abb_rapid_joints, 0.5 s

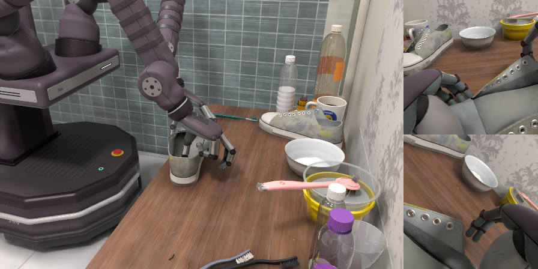R joints -8 52 -16 102 -9 -10 -10, 663 -236 46, 2 -5 -100, 97 23 1, 73, tips 13 0 139, 23 87 141, 7 87 140, -9 32 70, -22 32 63. L joints 7 64 30 110 37 -45 -26, 568 -68 34, 12 -49 -87, -97 -23 0, 96, tips 15 13 140, 21 -99 141, 4 -97 141, -13 -92 136, -28 -96 121. Torso joints 228. Camera 879 -966 521, -26 85 -46, 96 29 0
T_ROB_R: MoveAbsJ [-8.0,51.7,-16.4,102.4,-8.7,-10.5,-10.0], vmax, fine, tool0;
T_ROB_R: g_MoveTo 72.6;
T_ROB_R: Set_thumb [13.5,-0.4,139.4];
T_ROB_R: Set_index [23.3,87.4,140.6];
T_ROB_R: Set_middle [6.6,87.1,140.1];
T_ROB_R: Set_ring [-9.2,32.1,69.9];
T_ROB_R: Set_little [-22.4,31.9,62.9];
T_ROB_L: MoveAbsJ [6.5,64.0,30.5,110.0,36.6,-44.6,-26.3], vmax, fine, tool0;
T_ROB_L: g_MoveTo 96.1;
T_ROB_L: Set_thumb [14.8,13.1,139.8];
T_ROB_L: Set_index [21.1,-98.7,140.9];
T_ROB_L: Set_middle [4.0,-97.2,140.8];
T_ROB_L: Set_ring [-12.6,-92.4,135.9];
T_ROB_L: Set_little [-27.5,-95.6,120.9];
Set_torso [228.3];

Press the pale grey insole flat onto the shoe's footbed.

T_ROB_R: MoveAbsJ [-8.0,53.0,-16.6,103.9,-7.8,-13.4,-10.5], vmax, fine, tool0;
T_ROB_R: g_MoveTo 79.0;
T_ROB_R: Set_thumb [16.7,-7.0,139.5];
T_ROB_R: Set_index [23.5,87.0,140.4];
T_ROB_R: Set_middle [6.5,86.5,140.0];
T_ROB_R: Set_ring [-9.2,32.1,69.2];
T_ROB_R: Set_little [-22.4,31.9,62.5];
T_ROB_L: MoveAbsJ [6.5,63.9,30.4,109.8,37.0,-44.1,-26.6], vmax, fine, tool0;
T_ROB_L: g_MoveTo 81.5;
T_ROB_L: Set_thumb [15.1,0.3,141.9];
T_ROB_L: Set_index [20.2,-89.9,141.0];
T_ROB_L: Set_middle [4.6,-93.3,140.6];
T_ROB_L: Set_ring [-12.5,-91.3,135.9];
Set_torso [227.3];
